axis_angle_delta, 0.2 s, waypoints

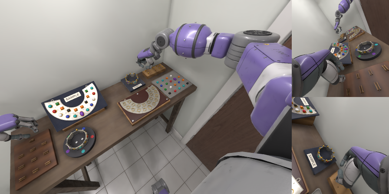R 610 -345 88, 6 -11 -99, 87 49 0, 4, tips 17 33 106, 18 61 108, 7 43 74, -10 40 66. L 538 245 74, 7 -19 -98, -31 93 -20, 16, tips 15 -31 124, 24 -61 125, 6 -62 125, -10 -40 66. Base. Head -34 52. Camera 149 -42 507, 51 -34 -79, -56 -83 0

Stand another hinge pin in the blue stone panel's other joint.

right position: 1.0 -3.1 -3.1; rotation: -0.25 -0.37 0.89 1.1; thumb: 0.0 0.0 0.0; index: -0.1 0.0 -0.1; middle: 0.0 0.0 0.0; ring: 0.0 0.0 0.0
left position: 0.0 0.0 0.0; gripper: 1.6; thumb: 0.0 0.0 0.0; index: 0.0 -0.1 0.0; middle: 0.0 0.0 0.0; ring: 0.0 0.0 0.0
base: 0.0 0.0 0.0
